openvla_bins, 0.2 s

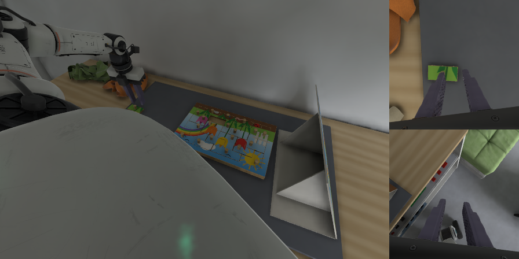R 393 280 102, 25 64 73, 10 73 -68, 34. L -249 -127 801, 5 57 82, 96 20 -20, 34. Base. Head 55 47. Camera 570, 0 -68 -73

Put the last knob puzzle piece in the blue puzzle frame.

128 128 128 128 128 128 68 114 130 140 125 123 125 68 128 128 128 128 128
